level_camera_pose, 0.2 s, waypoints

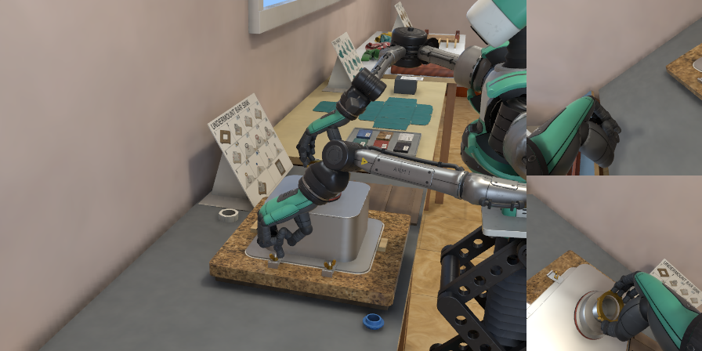R 140 495 1377, 1 100 -1, -95 1 31, 54, tips 14 14 124, 21 82 126, 4 82 126, -13 75 122, -27 78 109. L 31 510 950, -1 100 0, 98 1 -21, 0, tips 22 -44 81, 17 -48 125, 6 -43 75, -10 -40 66, -22 -38 60. Base. Camera 1513, 0 36 93, 100 0 0
R535624594501600499405501531054t500500500i500500500m500500500r500500500l500500500 L508627487499600500598501479000t500500500i500500500m500500500r500500500l500500500 B500500500

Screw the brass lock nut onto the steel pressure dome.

R535624594501600499405501531039t502528494i499482498m501489498r500501500 Ll499500501
